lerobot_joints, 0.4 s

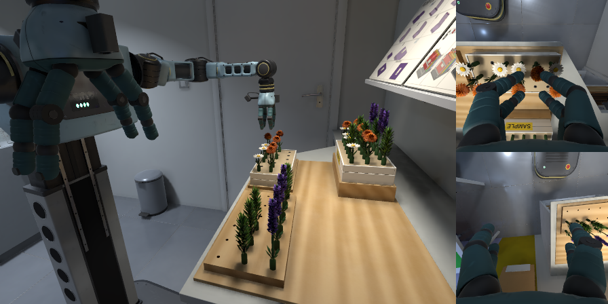R joints 138 55 -124 107 -64 90 135, 438 -250 347, 0 0 -100, 0 100 0, 112, tips 19 -66 131, 19 66 131, -19 66 131, -19 -66 131. L joints 66 87 -67 91 89 -88 -81, 419 518 199, 1 0 -100, -9 100 0, 23, tips 19 20 131, 19 -20 131, -19 -20 131, -19 20 131. Torso joints 728. Base. Camera 685 -422 413, -41 85 -32, 91 42 -6
{"right_j1.pos": 137.7, "right_j2.pos": 54.6, "right_j3.pos": -123.9, "right_j4.pos": 107.3, "right_j5.pos": -63.6, "right_j6.pos": 89.6, "right_j7.pos": 134.5, "right_grip.pos": 100, "right_thumb_x.pos": 18.6, "right_thumb_y.pos": -65.9, "right_thumb_z.pos": 131.1, "right_index_x.pos": 18.6, "right_index_y.pos": 65.7, "right_index_z.pos": 131.2, "right_middle_x.pos": -18.6, "right_middle_y.pos": 65.7, "right_middle_z.pos": 131.2, "right_ring_x.pos": -18.6, "right_ring_y.pos": -65.7, "right_ring_z.pos": 131.2, "left_j1.pos": 65.6, "left_j2.pos": 87.2, "left_j3.pos": -67.3, "left_j4.pos": 91.2, "left_j5.pos": 88.6, "left_j6.pos": -87.9, "left_j7.pos": -81.1, "left_grip.pos": 21, "left_thumb_x.pos": 19.2, "left_thumb_y.pos": 19.8, "left_thumb_z.pos": 131.0, "left_index_x.pos": 18.6, "left_index_y.pos": -19.8, "left_index_z.pos": 131.2, "left_middle_x.pos": -18.6, "left_middle_y.pos": -19.7, "left_middle_z.pos": 130.8, "left_ring_x.pos": -18.6, "left_ring_y.pos": 19.6, "left_ring_z.pos": 131.3, "t1.pos": 728.2, "forward.pos": 0.0, "left.pos": 0.0, "turn_left.pos": 0.0}

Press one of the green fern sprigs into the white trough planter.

{"right_j1.pos": 137.7, "right_j2.pos": 54.6, "right_j3.pos": -123.9, "right_j4.pos": 107.3, "right_j5.pos": -63.6, "right_j6.pos": 89.5, "right_j7.pos": 134.5, "right_grip.pos": 100, "right_thumb_x.pos": 18.6, "right_thumb_y.pos": -65.8, "right_thumb_z.pos": 131.2, "right_index_x.pos": 18.6, "right_index_y.pos": 65.7, "right_index_z.pos": 131.2, "right_middle_x.pos": -18.6, "right_middle_y.pos": 65.7, "right_middle_z.pos": 131.2, "right_ring_x.pos": -18.6, "right_ring_y.pos": -65.7, "right_ring_z.pos": 131.2, "left_j1.pos": 74.0, "left_j2.pos": 79.5, "left_j3.pos": -69.6, "left_j4.pos": 101.9, "left_j5.pos": 88.0, "left_j6.pos": -94.9, "left_j7.pos": -63.1, "left_grip.pos": 24, "left_thumb_x.pos": 18.2, "left_thumb_y.pos": 22.5, "left_thumb_z.pos": 131.0, "left_index_x.pos": 18.6, "left_index_y.pos": -21.8, "left_index_z.pos": 131.2, "left_middle_x.pos": -18.6, "left_middle_y.pos": -21.3, "left_middle_z.pos": 130.8, "left_ring_x.pos": -18.6, "left_ring_y.pos": 22.4, "left_ring_z.pos": 131.3, "t1.pos": 728.6, "forward.pos": 0.0, "left.pos": -0.1, "turn_left.pos": 0.0}
